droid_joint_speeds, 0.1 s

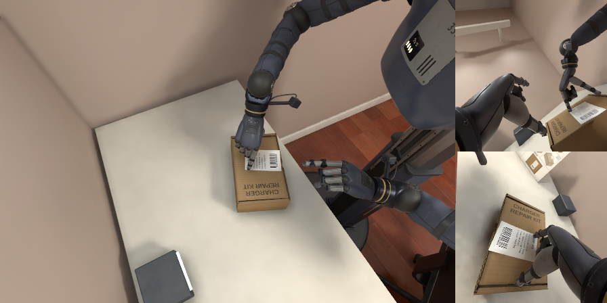R joints 44 28 -73 100 55 -58 -9, 430 6 92, -3 -8 -100, 27 96 -9, 71, tips 15 -12 123, 15 105 124, 7 44 75, -10 40 66, -21 39 60. L joints -37 46 -45 127 -115 -54 121, 292 143 196, 85 -20 -49, -48 10 -87, 72, tips 15 12 123, 15 -106 124, 6 -44 74, -10 -41 66, -21 -39 60. Torso joints 874. Base. Camera 511 423 776, 0 -52 -85, -100 1 0

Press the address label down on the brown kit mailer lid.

[0.01, -0.02, 0.00, -0.01, 0.00, -0.02, 0.01, 0.25, 0.000, 0.000, 0.000, 0.000, 0.000, 0.000, 0.000, 0.000, 0.000, 0.000, 0.000, 0.000, 0.000, 0.000, 0.000, 0.01, 0.02, 0.02, 0.00, 0.02, 0.01, 0.02, 0.25, 0.000, 0.000, 0.000, 0.000, 0.000, 0.000, 0.000, 0.000, 0.000, 0.000, 0.000, 0.000, 0.000, 0.000, 0.000, -0.001, 0.000, 0.000, 0.00]
